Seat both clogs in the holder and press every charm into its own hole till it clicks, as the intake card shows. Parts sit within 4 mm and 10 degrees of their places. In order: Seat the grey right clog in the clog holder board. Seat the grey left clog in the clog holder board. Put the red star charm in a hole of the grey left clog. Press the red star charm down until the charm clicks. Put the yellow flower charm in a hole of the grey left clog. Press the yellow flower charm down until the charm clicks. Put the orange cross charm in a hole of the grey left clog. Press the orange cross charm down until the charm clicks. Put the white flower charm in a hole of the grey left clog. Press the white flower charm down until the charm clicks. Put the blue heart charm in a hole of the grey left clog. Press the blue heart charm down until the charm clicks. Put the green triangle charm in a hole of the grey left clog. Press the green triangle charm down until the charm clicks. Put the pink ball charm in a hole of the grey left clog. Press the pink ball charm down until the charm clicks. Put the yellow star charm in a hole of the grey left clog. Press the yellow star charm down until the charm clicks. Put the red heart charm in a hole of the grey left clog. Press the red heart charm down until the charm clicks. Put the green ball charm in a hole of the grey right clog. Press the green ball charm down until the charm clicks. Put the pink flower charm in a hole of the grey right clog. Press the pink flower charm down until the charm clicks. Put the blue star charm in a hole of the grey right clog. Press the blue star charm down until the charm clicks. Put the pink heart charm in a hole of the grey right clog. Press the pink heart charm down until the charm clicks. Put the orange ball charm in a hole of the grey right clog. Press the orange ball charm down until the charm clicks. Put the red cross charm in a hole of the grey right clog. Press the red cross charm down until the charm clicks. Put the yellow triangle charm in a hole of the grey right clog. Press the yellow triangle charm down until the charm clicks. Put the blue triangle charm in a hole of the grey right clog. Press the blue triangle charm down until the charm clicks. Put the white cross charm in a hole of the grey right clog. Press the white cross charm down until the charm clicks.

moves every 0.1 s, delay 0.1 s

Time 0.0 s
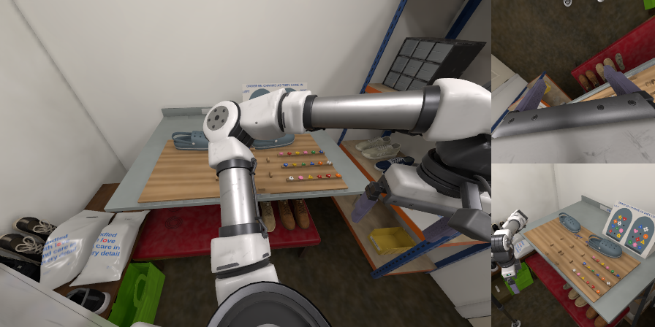C542 R568577287500600500405500532110e492546326

hold
B504502500
B513506500
B526512500
B538518500
B548523500
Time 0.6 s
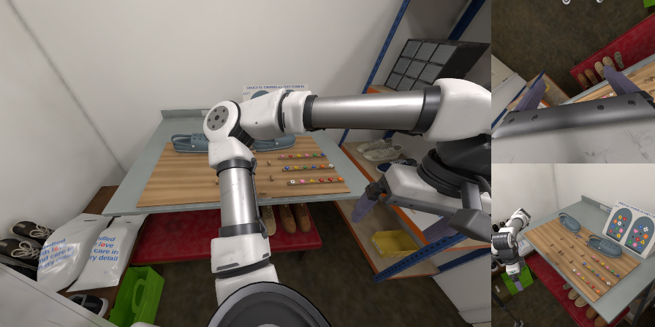C542 R568577287500600500405500532110e492546325

B554526500
B557527500
B557526500
B553524500
B545521500
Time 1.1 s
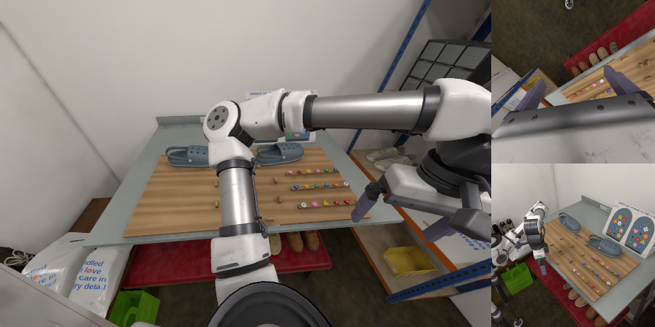C542 R568577287500600500405500532110e492546323

B534516499
B522510500
hold
hold
hold
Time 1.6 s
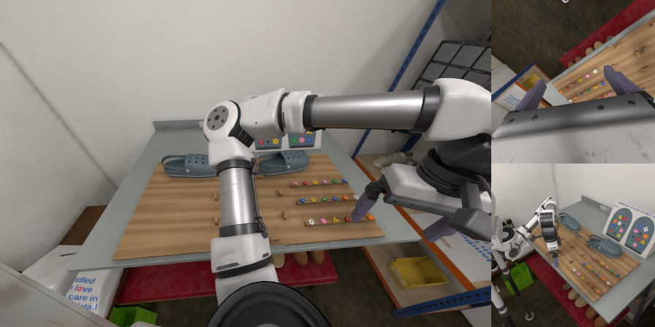C542 R568577286500600500405500532110e492546326

hold
hold
hold
hold
R498504511500494500500
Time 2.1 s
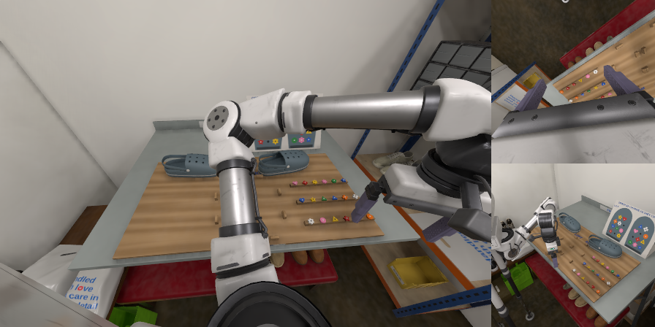C542 R568577287500600500405500532110e492546326

R496508524500487500500
R495510533500482500500
R495510535500481500500
R495511535500480500500
R494511535500480500500
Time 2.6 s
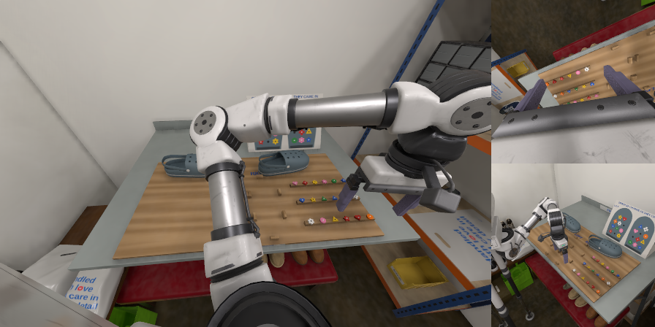C542 R566581300500600500400500506110e485549326

R494511536501481500500
R495511536501481500500
R495511535500480500500
R495511535500480500500
R494511535501481500500
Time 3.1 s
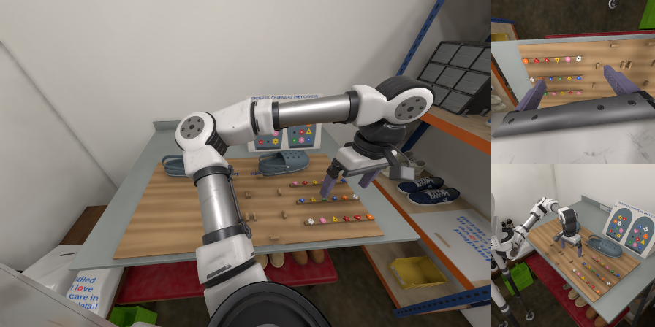C542 R563587319500600499404500470110e477551324

R494511535501481500500
R495511535500481500500
R495511536500480500500
R495511536501480500500
R494511535501481500500
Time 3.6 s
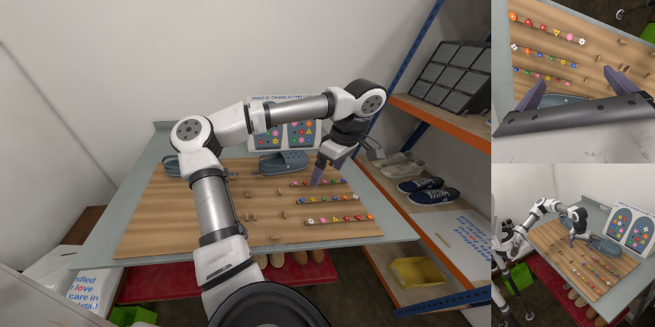C542 R561592337500600499421500439110e474553324

R494511535501481500500
R495511535500481500500
R495511535500481500500
R495511535501481500500
R494511535501480500500
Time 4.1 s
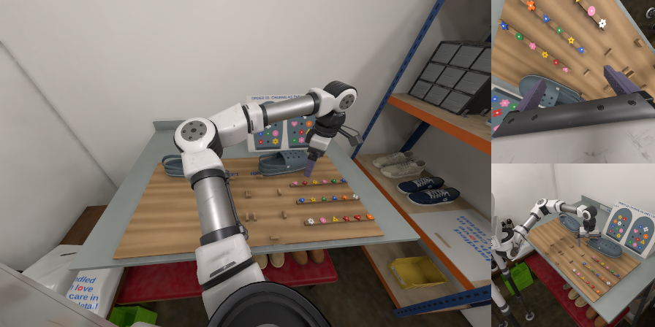C542 R558598356500600499446499416110e475555325

R495510535501480500500
R495510535500481500500
R495511535500481500500
R494512535501480501500
R495511535501480501500
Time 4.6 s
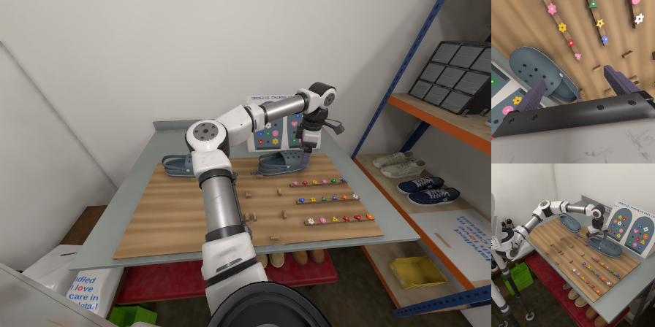C542 R555604374500600499480499402110e479557327

R495510536501481500500
R495511536501481500500
R495511535501481500500
R495511534501481500500
R495509529501484500500
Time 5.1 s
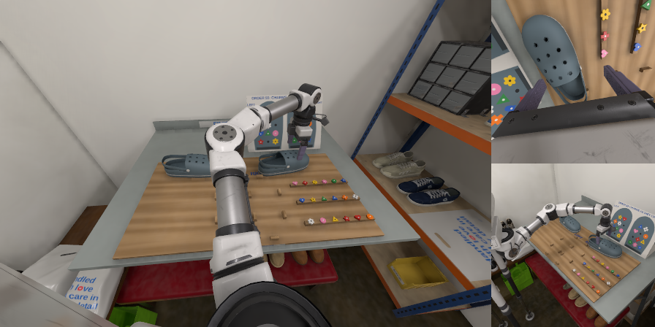C542 R553610393500600499515499401110e488561330

R496506523501487500500
R498503513
hold
R500500500500500500500
hold
hold
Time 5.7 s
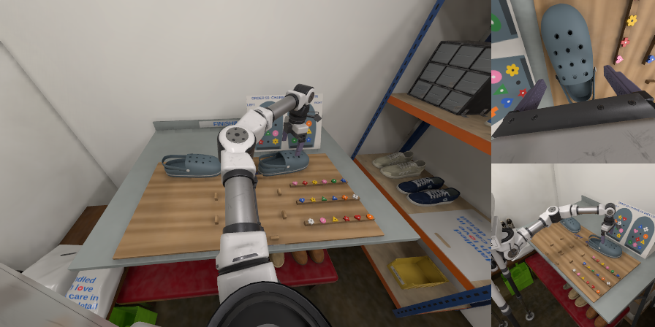C542 R551612401500600500530500405110e494563332

hold
hold
R500510500
R499521500
R499532500
R499536500
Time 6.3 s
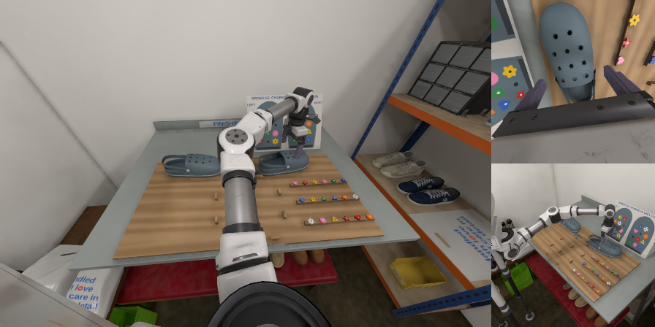C542 R551616401500600500530500405110e493565332

R499537499
R499534500
R500526500
R501519500
R500510500
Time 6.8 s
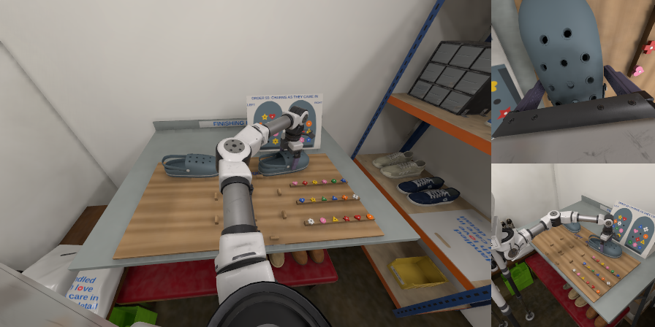C542 R551633401500600500530500405110e492573333

hold
hold
hold
R500499500501500500460
R500499500501500500460
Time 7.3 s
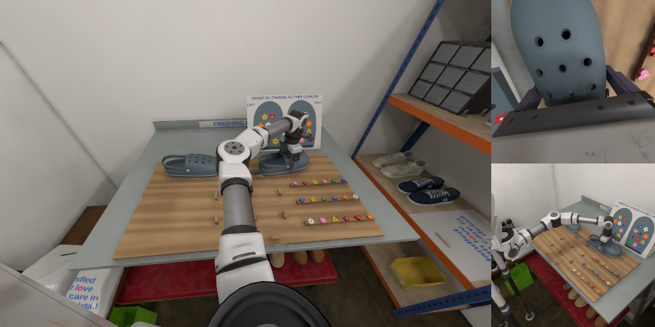C542 R551636401500600500530500405110e491574333

R500500500500500500460
R501500500500500500490
R501498500500500500490
R500487500500500500490
R499475498500499500500
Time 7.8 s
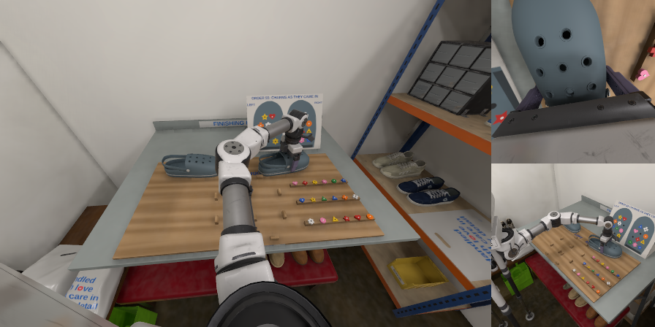C542 R551635401500600500530500405106e491574333

R494476490500493500500
R489486480500486499500
R485495475500482499500
R485498473499481500500
R485500473499481500500
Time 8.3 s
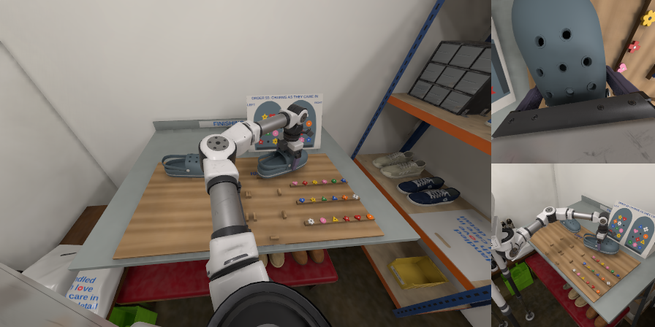C542 R546627392501600501549500413106e482569331

R486500474500481500500
R485499474500481500500
R485499473499481500500
R485500473499481500500
R486500474500481500500
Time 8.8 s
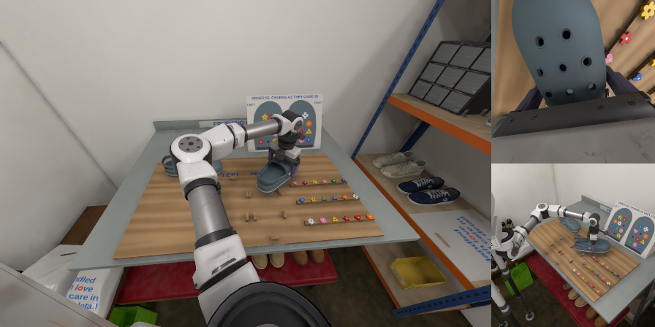C542 R539627379500600500576500435106e468565325

R486499474500481500500
R485499474499481500500
R485499474499481500500
R485499474500481500500
R486499473500481500500
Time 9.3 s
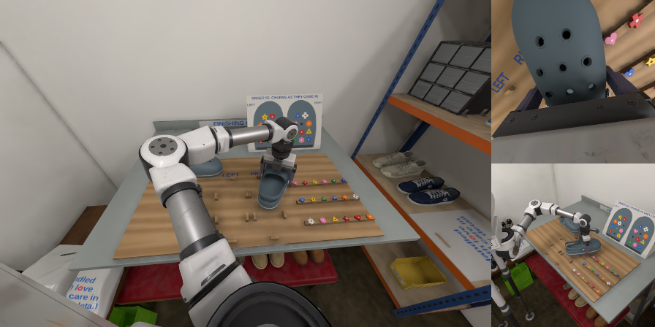C542 R531627365500600500593500464106e457561317

R486499473500481500500e482488482
R485499474500481500500e483489482
R486500474499481500500e483490482
R487499477499483500500e486491483
R490499482500487500500
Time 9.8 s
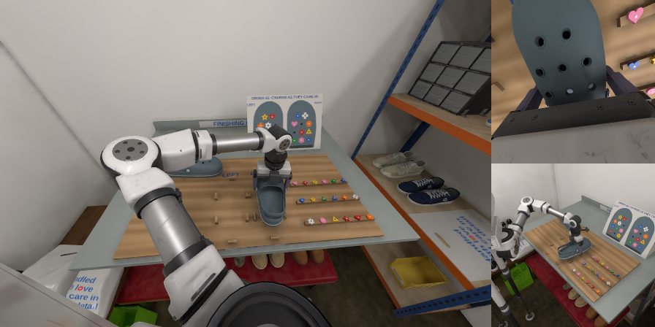C542 R524628351500600500600500498106e447556308

R494499489500492500500
hold
hold
hold
R500500500
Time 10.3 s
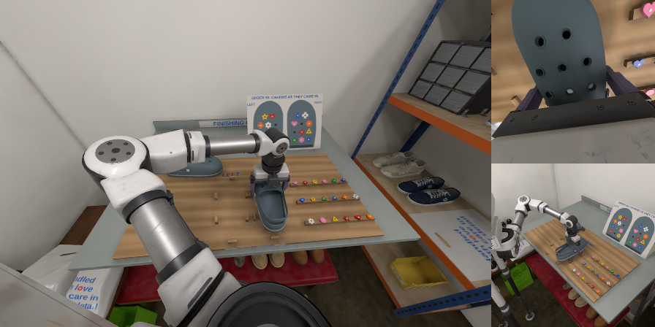C542 R521627348500600500600500508106e444553304

hold
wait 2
R499507501500501500500
R499515502
R500517502500501499500
R500514500
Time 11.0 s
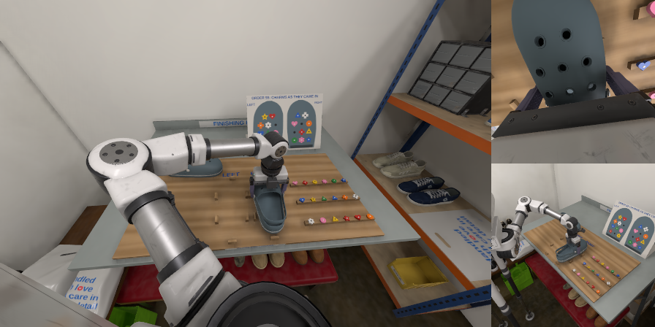C542 R521631348500600500600500507106e444555305

R500511499
R500509500
R500506500
hold
hold
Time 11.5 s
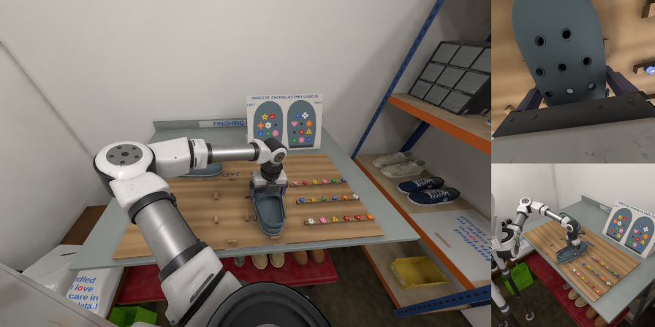C542 R521636348500600500600500507106e444558306

R500500500500500500500
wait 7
R500500500500500500510
hold
R500497500
R500487500500500499500
R500475500500501499500
R497465502499507500500
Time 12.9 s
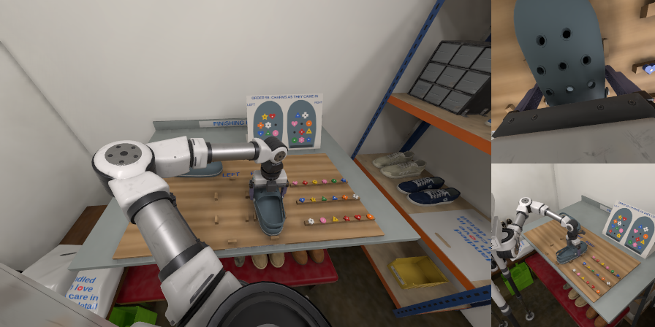C542 R521633348500600500600500507110e444556305

R492462505499512500500
R482469511500516500500
R472480516500518500500
R467490519500519500500
R465496520500519500500
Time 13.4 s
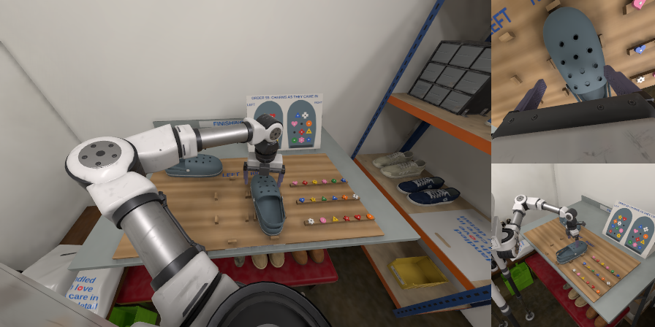C542 R514617352500600500599500485110e441552300

R464498521500520500500
R464498521500520500500
R464499521500519500500
R464499521500519500500
R463499521500519501500
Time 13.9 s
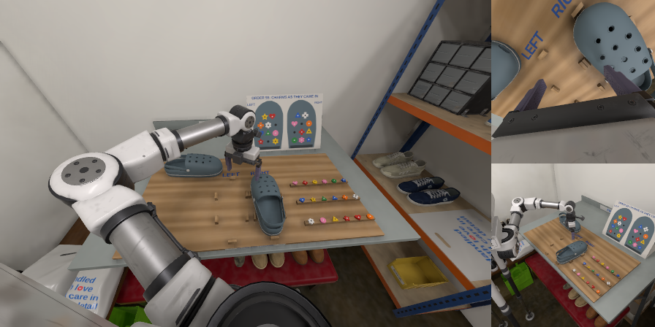C542 R496616363501600500588499452110e435557296

R464498521500519501500
R464498520500519500500
R464498521500519500500
R464498521500519501500
R464498521500519501500
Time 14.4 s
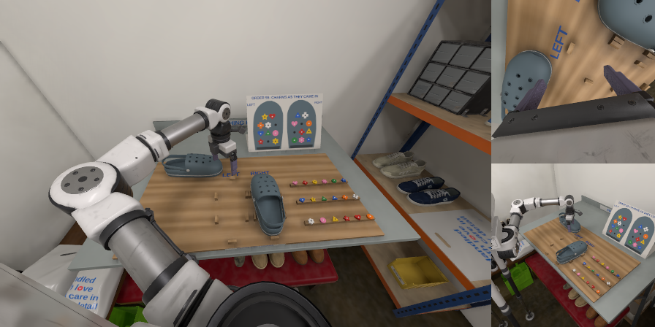C542 R477615374501600499566499425110e433561295

R464498521500519500500
R464498521500520500500
R464498520500520500500
R464497520500519500500
R464497521500519501500
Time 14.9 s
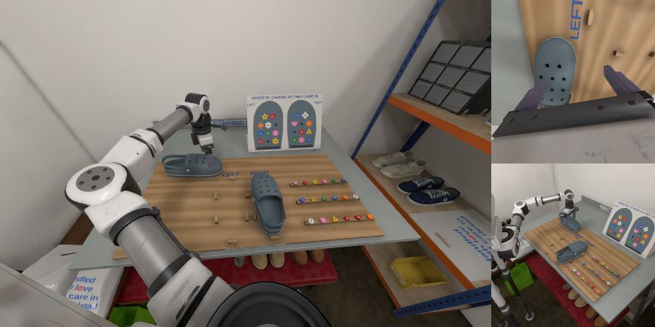C542 R458614385501600499536499407110e435564299

R466498520501518501500
R472499517501515500500
R479499512500511500500
R489499506500506501500
hold
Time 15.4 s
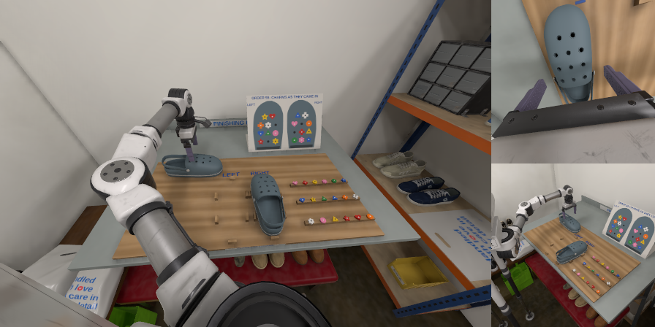C542 R442613394501600499509499400110e440566305

hold
R501500500500500500500
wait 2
R500500500
hold
R500502500
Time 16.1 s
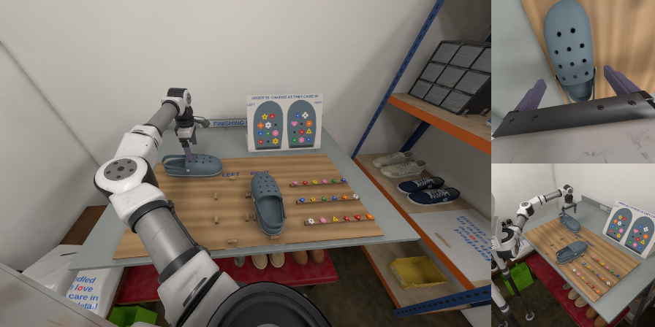C542 R441613394500600499507499400110e441566305

R500510500
R500520500501500499500
R500530500
R500535500
R500536500
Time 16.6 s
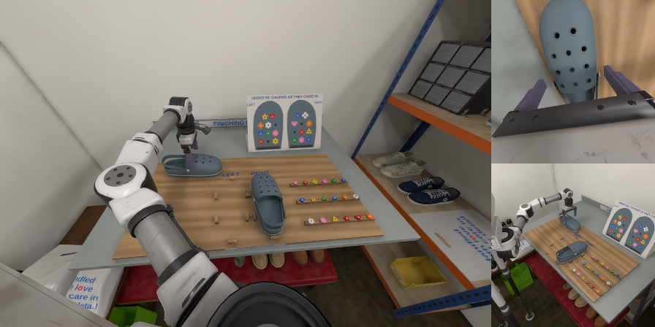C542 R442622394501600500507500400110e439569305

R500532499
R500524499
R500517500
R500509500
hold
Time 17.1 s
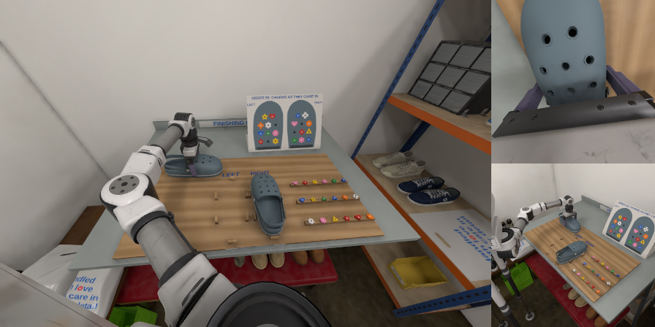C542 R441635394501600500507500400110e438577304

hold
R500499500500500500460
R500499501500500500460
R500500501500500500460
R500500500
R500500500500500500460
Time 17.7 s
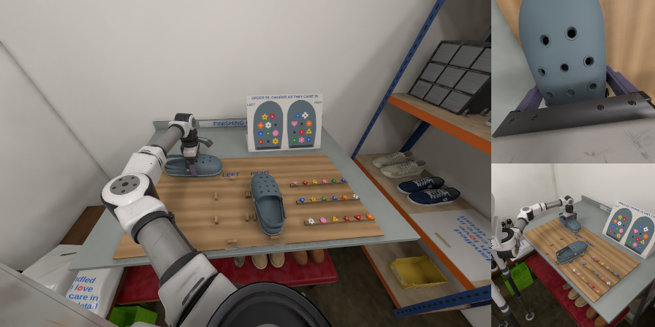C542 R441635394501600500507500400107e438577304

R500500500500500500490
R500500500500500500490
R501491499500500500490
R501478498500499500500
R509475490500494500500
R521484477500487500500
R531495467500482500500
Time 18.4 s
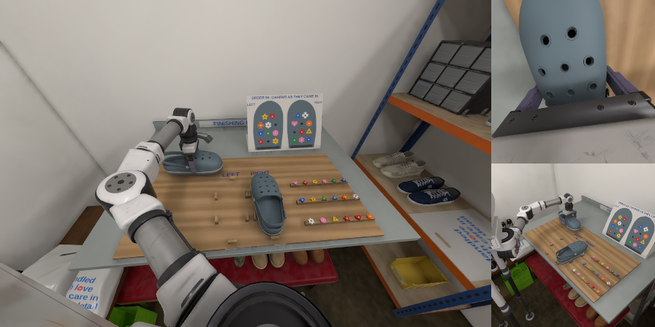C542 R443629393501600500510500401106e437573303

R533498464500480499500e481498473
R534500464500480499500
R533500464500480499500
R530500468500480500500
R524499473499480500500
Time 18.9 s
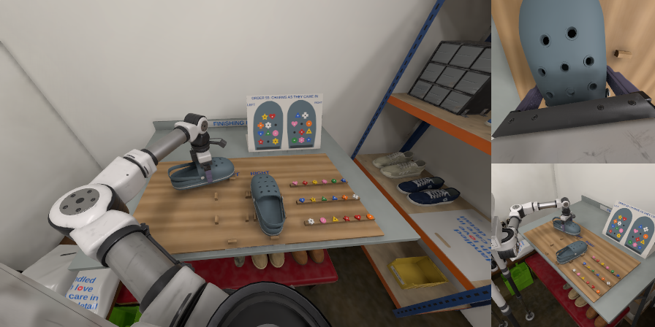C542 R459628375500600501543501410106e428571290

R519500479499480499500
R516500483500480499500
R515499484500480500500
R515499485500480500500
R515499485500481500500
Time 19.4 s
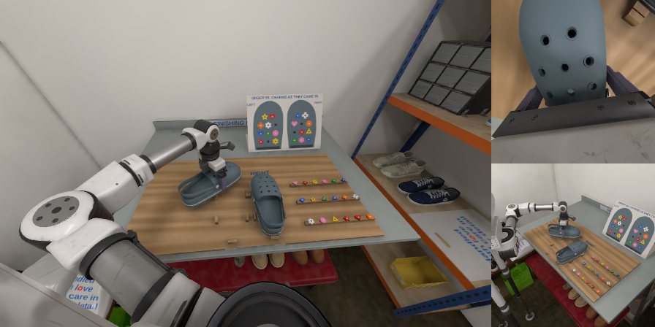C542 R469628364500600501573500431106e425569285

R514500484500481500500
R514499484500480500500
R514499485500480500500
R514499485500480500500
R514500484499480500500
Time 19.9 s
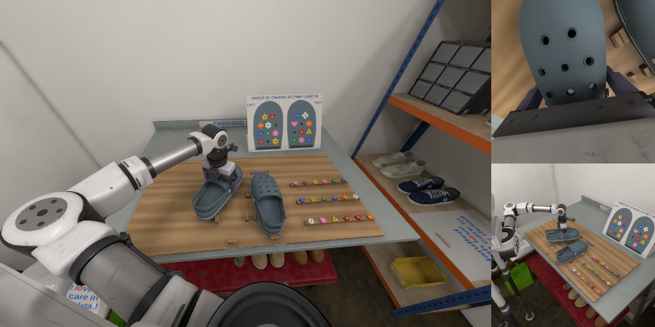C542 R477628356500600501592500461106e425566282

R514500484499480499500
R514499485500480500500
R514499486500481500500
R513499486500483500500
R509500490500488500500
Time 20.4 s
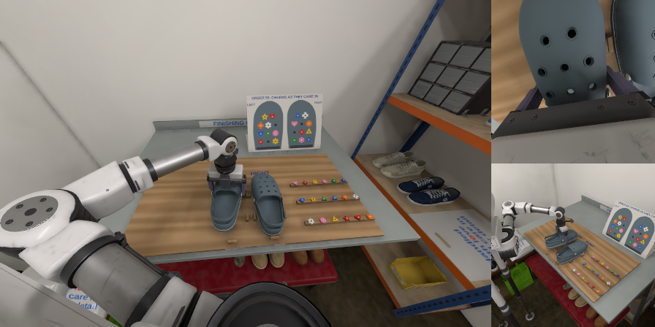C542 R484628348500600500600500497106e425562280

R504499495500494500500
hold
hold
hold
R499507501
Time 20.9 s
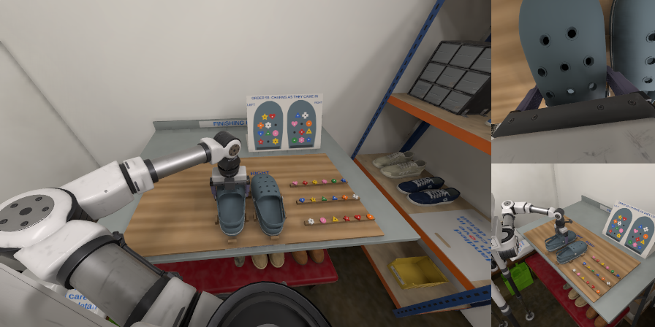C542 R486628345500600500600500508106e425561280

R499513501500501499500
R499515501
R499513500
R500511500
R500509500
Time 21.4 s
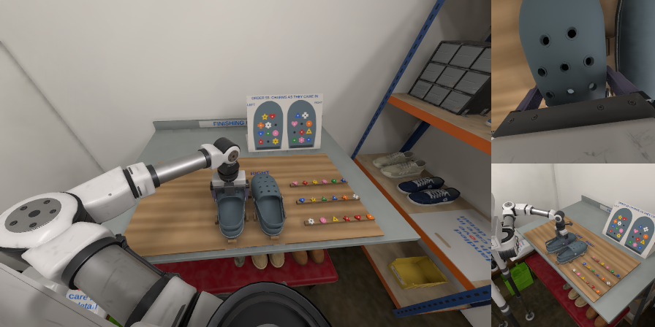C542 R486634345501600500600499507106e424564280

R500505500
hold
hold
R500500500
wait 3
R500500500500500500510
hold
R500495500
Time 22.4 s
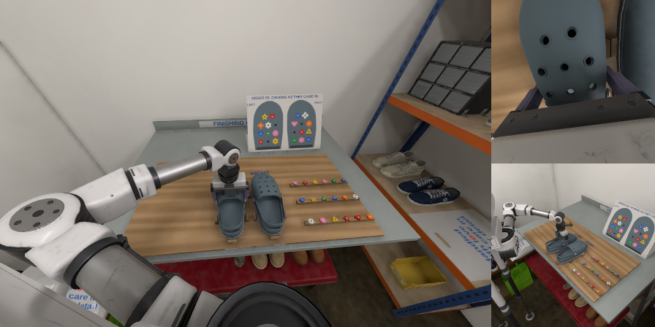C542 R486636345501600500600499507106e424565281

R500484500
R500470500499502500500
R502458500499508500500
R508453499500514500500
R518455497500517500500
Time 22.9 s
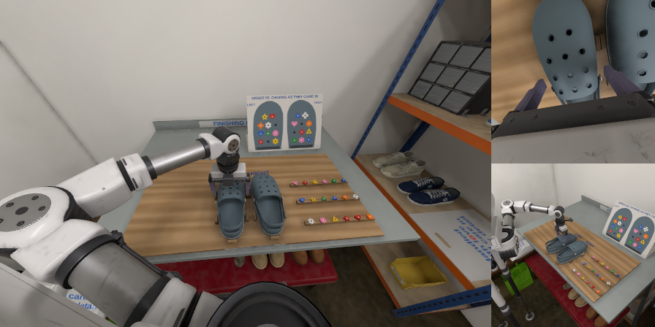C542 R487622345501600500600499500110e425560280

R530464495500518500490
R541479493500519500500
R548493491500519500482
R550504491500519500500
R550510491500519500473
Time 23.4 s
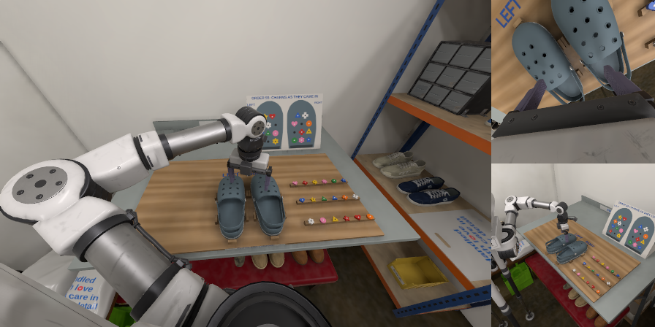C542 R506609342500600500594500467105e431553288

R550512491500519500500
R550512491500519500492
R550512491500519499500
R549512491500519499492
R549511491500519500500
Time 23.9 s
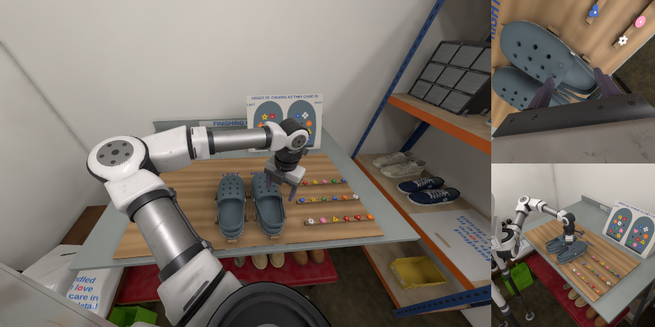C542 R532616337500600500577500437069e445554306

R549511492500520500491
R550512492500519500500
R550512491500519499492
R550511491500519499500e544513526
R549511491500519500492e546512523
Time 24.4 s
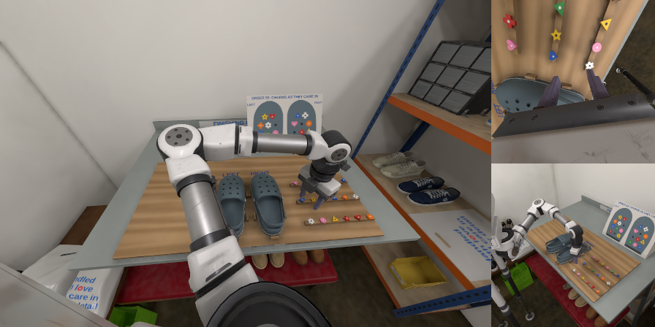C542 R557622332500600500551500414050e466557322

R549512491500519500500
R549512491500519500492
R549511491500519499500
R544510492500517499497
R534508494500513499500
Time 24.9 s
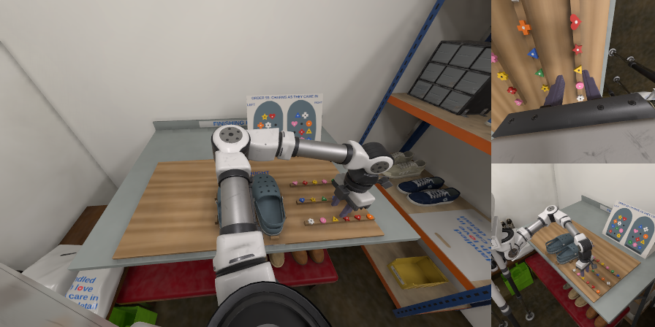C542 R583627328500600499518499402031e491563331

R522505496501508500500
R510502499501504500500
hold
hold
hold
